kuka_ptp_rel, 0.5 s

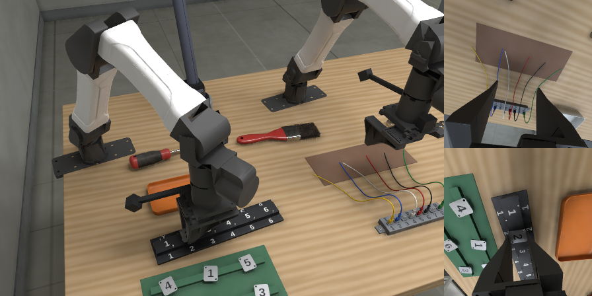R joints 26 26 93 60 89 -61, 399 -178 29, 0 2 -100, -100 6 0, 30. L joints 1 25 77 78 89 -3, 399 294 109, 0 -2 -100, 7 100 -2, 75. Camera 830 -308 657, -67 32 -67, 43 90 0

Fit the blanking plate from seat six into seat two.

R: PTP_REL {A1 0.06, A2 0.96, A3 -0.01, A4 -0.20, A5 0.00, A6 -0.16}
R: GRIP(27.4)
